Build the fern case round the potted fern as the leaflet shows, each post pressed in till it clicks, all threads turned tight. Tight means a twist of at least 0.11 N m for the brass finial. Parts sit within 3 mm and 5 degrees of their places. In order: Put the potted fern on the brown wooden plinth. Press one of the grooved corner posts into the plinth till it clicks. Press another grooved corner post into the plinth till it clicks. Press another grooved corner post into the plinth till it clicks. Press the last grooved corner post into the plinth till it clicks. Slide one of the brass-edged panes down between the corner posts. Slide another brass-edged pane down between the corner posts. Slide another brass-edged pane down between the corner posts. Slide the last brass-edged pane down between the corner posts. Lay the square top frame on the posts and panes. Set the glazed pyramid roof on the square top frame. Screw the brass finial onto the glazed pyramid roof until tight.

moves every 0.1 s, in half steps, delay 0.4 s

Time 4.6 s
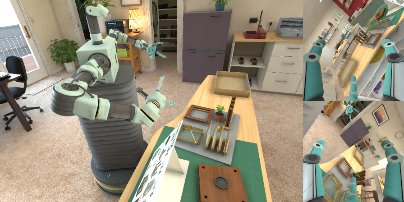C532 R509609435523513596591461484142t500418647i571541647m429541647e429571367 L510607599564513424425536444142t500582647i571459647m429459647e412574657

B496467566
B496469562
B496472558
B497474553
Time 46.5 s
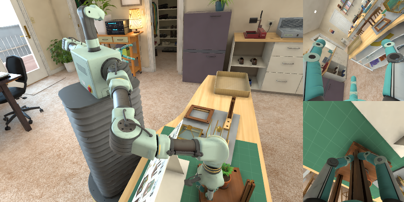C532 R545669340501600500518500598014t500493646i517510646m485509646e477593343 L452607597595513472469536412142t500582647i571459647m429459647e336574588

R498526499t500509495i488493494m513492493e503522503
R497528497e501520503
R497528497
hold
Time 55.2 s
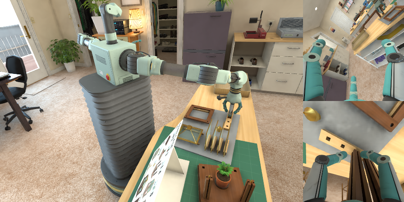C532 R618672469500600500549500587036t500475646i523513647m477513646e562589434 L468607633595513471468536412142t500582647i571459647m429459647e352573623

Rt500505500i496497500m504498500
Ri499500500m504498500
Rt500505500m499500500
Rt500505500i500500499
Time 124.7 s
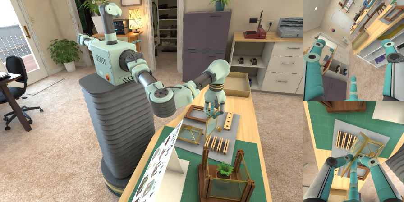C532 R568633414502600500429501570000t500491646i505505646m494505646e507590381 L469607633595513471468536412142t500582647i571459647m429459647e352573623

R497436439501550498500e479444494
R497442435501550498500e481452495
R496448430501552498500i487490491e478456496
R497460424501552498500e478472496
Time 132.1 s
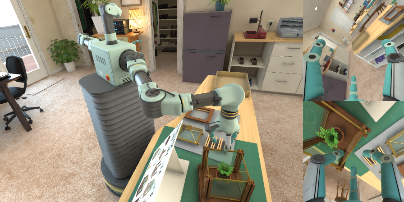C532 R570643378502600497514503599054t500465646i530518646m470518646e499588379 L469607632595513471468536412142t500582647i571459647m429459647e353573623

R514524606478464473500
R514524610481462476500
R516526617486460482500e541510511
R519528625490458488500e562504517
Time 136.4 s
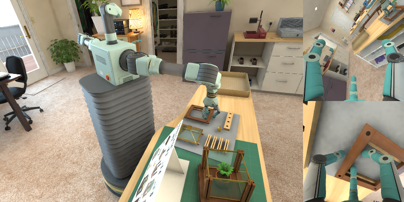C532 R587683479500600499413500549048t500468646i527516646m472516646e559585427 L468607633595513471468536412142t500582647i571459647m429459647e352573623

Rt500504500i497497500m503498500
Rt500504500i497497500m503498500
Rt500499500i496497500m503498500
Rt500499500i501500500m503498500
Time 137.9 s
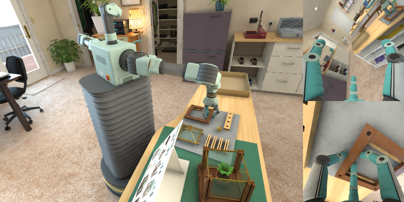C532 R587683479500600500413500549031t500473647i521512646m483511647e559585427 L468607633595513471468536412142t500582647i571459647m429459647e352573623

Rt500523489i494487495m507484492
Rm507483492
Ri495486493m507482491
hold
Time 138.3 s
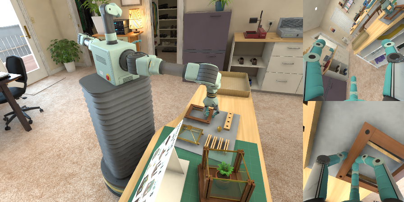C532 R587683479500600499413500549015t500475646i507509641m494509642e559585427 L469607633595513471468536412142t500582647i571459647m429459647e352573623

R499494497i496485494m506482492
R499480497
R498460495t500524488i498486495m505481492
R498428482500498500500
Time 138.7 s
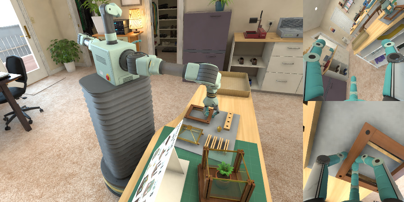C532 R587683479500600499413500549015t500475646i507509642m494509642e559585427 L468607633595513471468536412142t500582647i571459647m429459647e352573623

R497404463500496500500i498486496m503481493
R495400428500494500500
R491410398499492502500i500486496m502481493
R491422377499492502500
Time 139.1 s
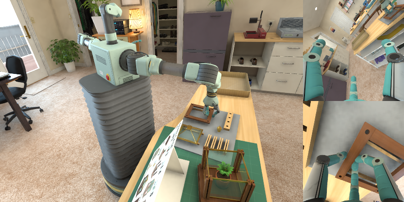C532 R587681479500600499413500549015t500474646i508508642m494508642e559584426 L469607633595513471468536412142t500582647i571459647m429459647e352573623

R489430370501490503500t500526487i501485496
R489436365500490500500
R489438365500490500500
R490438363500490500500i502485497m502482494
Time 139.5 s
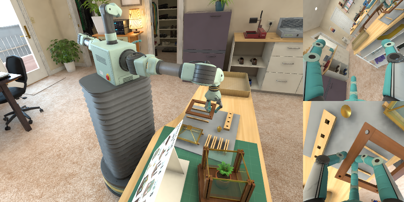C532 R587666469501600499411501546015t500474647i508507642m493508642e552580414 L468607633595513471468536412142t500582647i571459647m429459647e352573623

R490436363499488502500e421532442
R490436363499488502500
R489438365499488502500
R490442363499490502500
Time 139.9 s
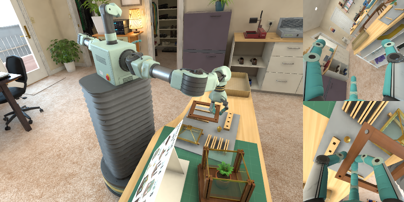C532 R586655448500600500409500541015t500474647i508507642m493507642e537583398 L469607632595513471468536412142t500582647i571459647m429459647e352573623

R488450361498490499500
R490462357498490499500
R489474355498488499500e457496479
R489484353500488500500e465496485
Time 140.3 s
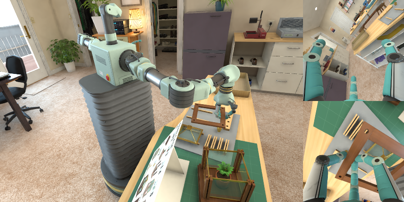C532 R585645425500600500407500536015t500474647i509507643m494507643e524587389 L469607633595513471468536412142t500582647i571459647m429459647e352574623

R490490351500488500500e476494489
R490494351500490500500t500527486m501482494
R490496351497490501500
R489498353498490499500
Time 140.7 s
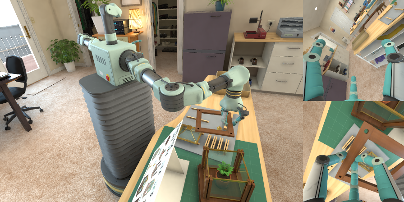C532 R583639402500600500405500530015t500474647i509507643m494507643e516587385 L469607633595513471468536412142t500582647i571459647m429459647e352573623

R489504359498488499500
R490514381
R490522407498494499500
R493520444
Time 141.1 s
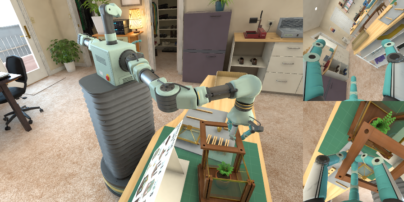C532 R582638378500600500403500525015t500474647i509507643m494507643e513585383 L469607632595513471468536412142t500582647i571459647m429459647e352574623

R495510473
hold
hold
hold
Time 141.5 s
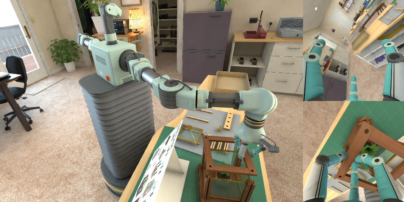C532 R581640357500600500402500520015t500474647i509507643m494507643e517583385 L469607632595513471468536412142t500582647i571459647m429459647e352574623

hold
hold
R498498499498500499500
R497504501494504498500
R497508503493506497500e481516493
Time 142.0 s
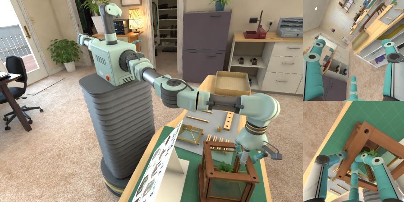C532 R581642354500600500402500519015t500474647i509507643m494507643e518583386 L469607632595513471468536412142t500582647i571459647m429459647e352574623

R496510505491508495500
R495512502
R497512503
R497512501
R497512501
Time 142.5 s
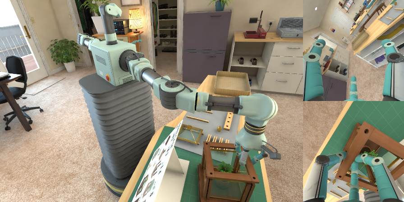C532 R581643354501600497402502521015t500474647i509507643m494507643e517584385 L469607632595513471468536412142t500582647i571459647m429459647e352574623

R498512499
R498510499
hold
R497500501
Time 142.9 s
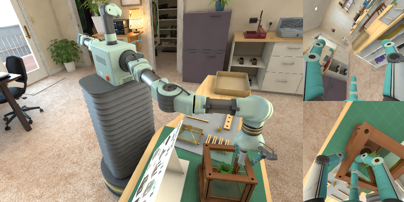C532 R581645354503600495403504523015t500474647i509507643m494507643e514586384 L469607632595513471468536412142t500582647i571459647m429459647e352574623

hold
hold
hold
Rt500517493i498495498m502492497
Rt500503499i500498500m500498500
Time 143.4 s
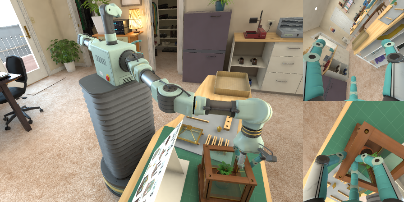C532 R581647354503600495403504523015t500474647i509507643m494507643e514587384 L469607632595513471468536412142t500582647i571459647m429459647e352574623

Rt500499500i501500500m499500500
Rt500497500i503500500m497500500
Rt500497499i504501500m496501500
Rt500495499i510504501m490504501
R498498499t500489500i518509503m478510503
Rt500492500i516508503m481508503
Rt500498500i512506502
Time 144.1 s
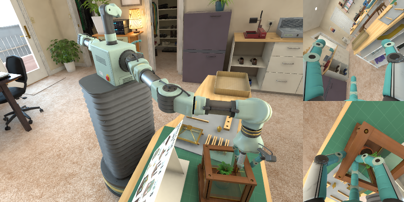C532 R581647354503600495403504523020t500470647i510508642m493509643e514587384 L469607633595513471468536412142t500582647i571459647m429459647e352574623

Rt500503500i506503501m494502501
Ri503501501
R498496499m498500501
R497486501
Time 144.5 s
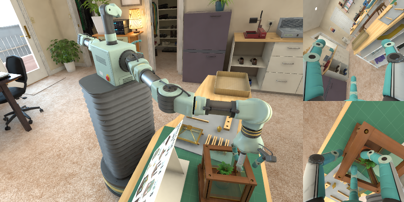C532 R581647354503600495403504523050t500461646i526516645m474517645e514587384 L469607632595513471468536412142t500582647i571459647m429459647e352574623

R497462507
R497442518497496497500
R498434540490486492500
R496442561483476487500e439498479
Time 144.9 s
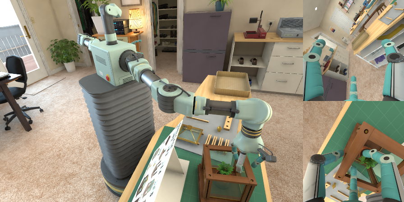C532 R581647354503600495403504523054t500465646i530517646m470518646e514587384 L469607632595513471468536412142t500582647i571459647m429459647e352574623

R495458581479468483500e431512478
R491476591475464480500e437522480
R488490598475462480500
R486502599475462480500
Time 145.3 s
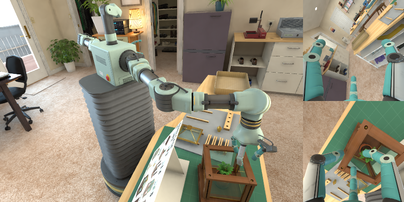C532 R581639358505600492402507519054t500465646i530517646m470518647e512585383 L469607632595513471468536412142t500582647i571459647m429459647e352574623

R483510601475460480500
R478516603477460483500e459498491
R473524605479458488500e468498494
R466528607483458494500
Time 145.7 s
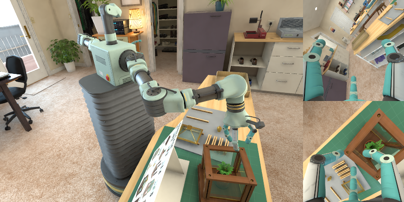C532 R580635372518596480402518497054t500465646i530517646m470518647e501587379 L469607632595513471468536412142t500582647i571459647m429459647e352574623

R463530610489456502500
R457532608495456513500
R455530601500456522500e522494504
R455528590505460527500
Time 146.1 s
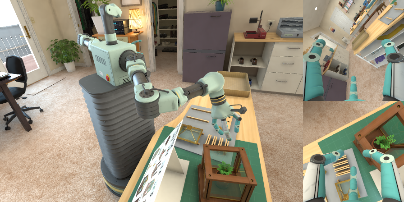C532 R577638388532591473407525472054t500465646i530517646m470518647e494588378 L468607633595513471468536412142t500582647i571459647m429459647e352574623

R456524577510464531500
R457522567513468535500
R457520563514468535500
R454520564514468535500
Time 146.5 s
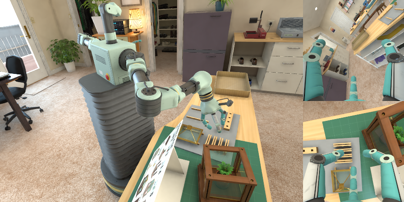C532 R570644406532592478416518449054t500465646i530517646m470518647e494586378 L469607633595513471468536412142t500582647i571459647m429459647e353573624

R449522566515464534500e529500507
R442526570512462530500e528504506
R434532571510458523500e523506507
R431536570508460518500e521504506
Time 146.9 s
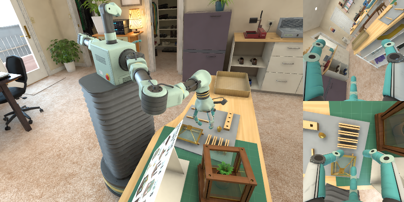C532 R563648418517598489424506435054t500465646i530517646m470518647e499585379 L468607633595513471468536412142t500582647i571459647m429459647e353573624

R437538560505466510500e518504504
R451534544504476506500
R471522525
hold
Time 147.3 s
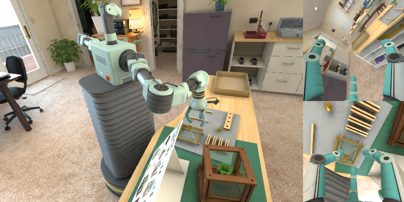C532 R553653430503600497440500420054t500465646i530517646m470518647e504585380 L469607633595513471468536412142t500582647i571459647m429459647e352574623

hold
hold
hold
hold
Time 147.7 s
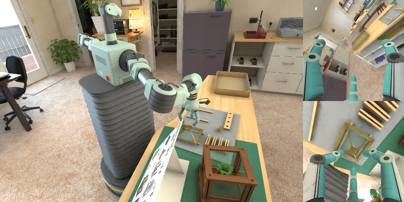C532 R546658437499600499451499413054t500465646i530517646m470518647e507585381 L468607633595513471468536412142t500582647i571459647m429459647e352574623

hold
R501498498
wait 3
R501516496t500502500i499499500m502499500
R502534494501500498500t500503499i496498499m504498499
R500548494t500509498i489493497m512493496
R500550496t500503499i497498499m504498499
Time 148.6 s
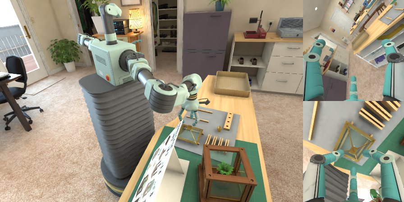C532 R546658437499600500451499413054t500465646i530517646m470518647e507585381 L468607633595513471468536412142t500582647i571459647m429459647e352574623

R499544497501500498500t500499501i502501501m498501501
R498534499e507508503
R498520499e505510504
hold
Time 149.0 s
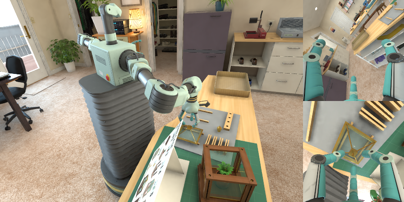C532 R546663437500600500451500413045t500468646i526515645m474515646e508586381 L468607633595513471468536412142t500582647i571459647m429459647e352574623

hold
hold
hold
Rt500504500i497498500m504498500
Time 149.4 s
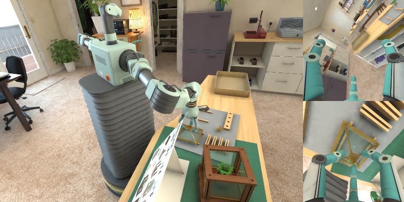C532 R546669437500600500452500413048t500468646i528516646m473516646e509587382 L469607633595513471468536412142t500582647i571459647m429459647e352573623

Rt500505500i496498500
Rt500505500i496498500m504498500
Rt500505500i496498500m504497500
Rt500505500i496498500m504497500
Rt500505500i496498500m504497500
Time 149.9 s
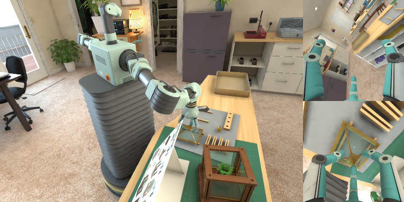C532 R546670437500600500451500413047t500468647i528516646m473516647e509587382 L468607633595513471468536412142t500582647i571459647m429459647e353573623

Rt500505500i496498500m504498500
Rt500505500i496498500m504498500
Rt500505500i496498500m504498500
Rt500499500i496498500m505498500
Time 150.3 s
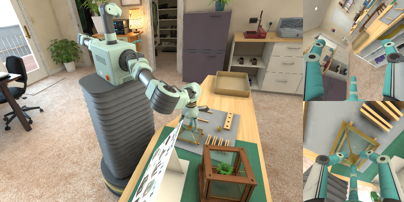C532 R546670437500600500451500413035t500475647i523513646m478513647e509587382 L468607633595513471468536412142t500582647i571459647m429459647e353573623

Rt500499500i496497500m501500500
Rt500503499i497498499m504498499
Rt500509497i492495496m509495495
Rt500511496i490494494m512494494
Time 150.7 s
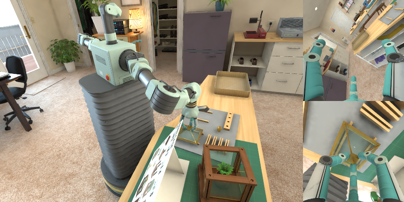C532 R546670437500600500451500413025t500481647i518511647m482510647e509587382 L468607633595513471468536412142t500582647i571459647m429459647e352573623

Rt500509496i490494494
Rt500508497i490495495
Rt500507497
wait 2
R501482498
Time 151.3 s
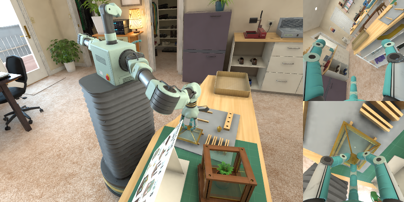C532 R546670437500600500451500413021t500483646i517509646m483510646e509587382 L469607633595513471468536412142t500582647i571459647m429459647e352573623

R502464494
R510436485500498500500i489496496
R519412473500494500500e474482490
R533398457499492502500t500508496i488496494m513493493e478478492
R543394442499490502500t500509496i486495493m514493493e479474492
R551396427497488501500t500511495i485494492m516492492e485470494
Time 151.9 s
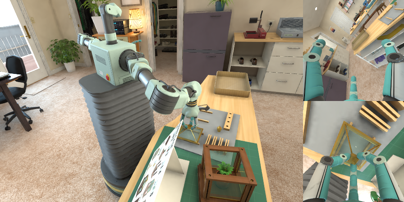C532 R547667436500600500452500413021t500483646i517509646m483510646e508587381 L469607633595513471468536412142t500582647i571459647m429459647e352573623

R551398421497486501500e487466495 Le502498501
R549400416499486502500e490462498
R545402414499488504500e497458501
R543406409499488502500e496458500
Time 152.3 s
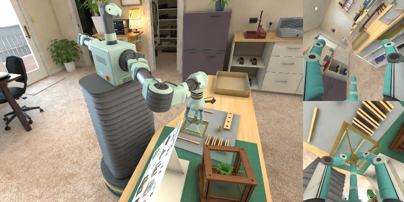C532 R552651429500600500455500411020t500483646i516509646m483509646e504583380 L468607633595513471468536412142t500582647i571459647m429459647e352573623

R539412403497488501500e499458502
R537430392497486501500 Le498502499
R531452379497486501500
R525474371499488504500
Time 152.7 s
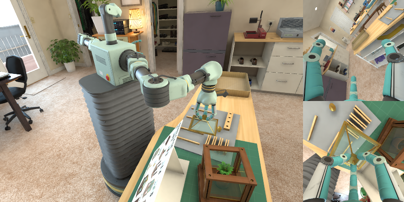C532 R561635415498600499462498408020t500484646i516509646m483510646e502578379 L469607633595513471468536412142t500582647i571459647m429459647e353573623

R517484365499488502500
R509492362497488501500
R499496363497486501500i485495493m517493492
R490500363497486501500
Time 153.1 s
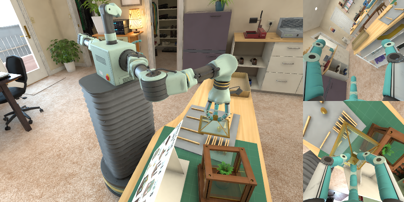C532 R567625398497600498469497405020t500484646i516509646m483510646e501572379 L469607633595513471468536412142t500582647i571459647m429459647e353573623

R483504370497488501500
R482510390497490501500e508502501
R483516415e506510500
R488512448e504510500
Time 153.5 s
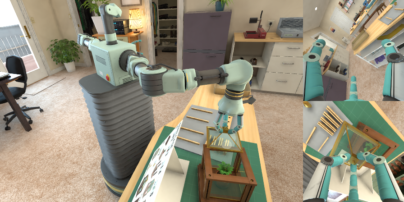C532 R569624375496600498475497403020t500484646i516510646m483510646e501567380 L469607632595513471468536412142t500582647i571459647m429459647e352574623

hold
hold
hold
hold
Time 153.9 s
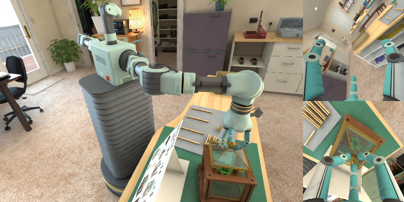C532 R566626358495600497481496402020t500484646i516510646m483510647e502566380 L469607632595513471468536412142t500582647i571459647m429459647e352574623

Rt500509496m518493491
hold
R496496500
hold
hold
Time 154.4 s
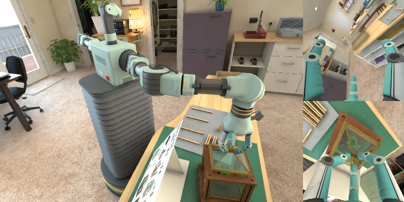C532 R566627356495600496481496402020t500484646i516510646m483510647e502567380 L469607632595513471468536412142t500582647i571459647m429459647e353574623

R497496501i484495492
hold
hold
R497498501
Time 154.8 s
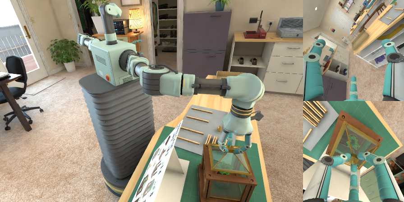C532 R566627356495600496481495402020t500484646i516510646m484511647e502567380 L469607632595513471468536412142t500582647i571459647m429459647e352574623

R497502503
R499508504497498501500
R499510504
R499510502
R497510501
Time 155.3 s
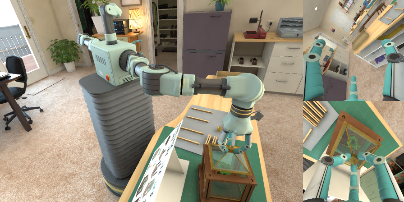C532 R566627356495600496481495402020t500484646i516510646m484511647e502567380 L469607632595513471468536412142t500582647i571459647m429459647e352574623

R497510501
R497510501
R499506502
R503502503
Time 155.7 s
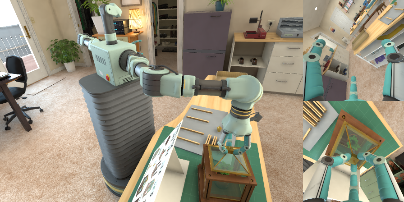C532 R566629357495600495482494402020t500484646i516510646m484511647e502568380 L469607632595513471468536412142t500582647i571459647m429459647e352574623

R505500504
R506500507
R503500503501500498500t500508497i484496493m518494491
R497502501501500496500
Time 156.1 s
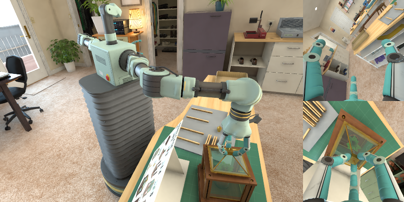C532 R566631357495600495482494402020t500484646i516510646m484511647e502569380 L469607632595513471468536412142t500582647i571459647m429459647e352574623

R494504498504500495500
R491504496505500493500
R491504495505500493500
R491502495
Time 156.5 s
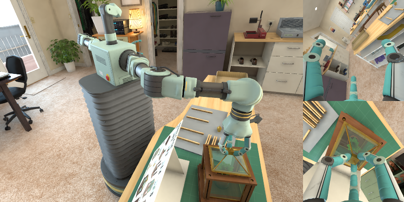C532 R567632358495600495482494402020t500484646i516511646m484511647e503569380 L469607632595513471468536412142t500582647i571459647m429459647e352574623

R493500495501500496500
R494498498
hold
hold
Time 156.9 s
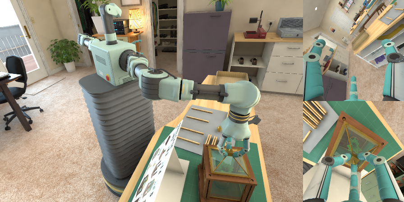C532 R566633357498600498481497402020t500485646i516511646m484511647e501570379 L469607632595513471468536412142t500582647i571459647m429459647e352574623

hold
R498498499t500504498i491498496m510496495
Rt500501500i499500500m501500500
Rt500499500i501501500m499501500
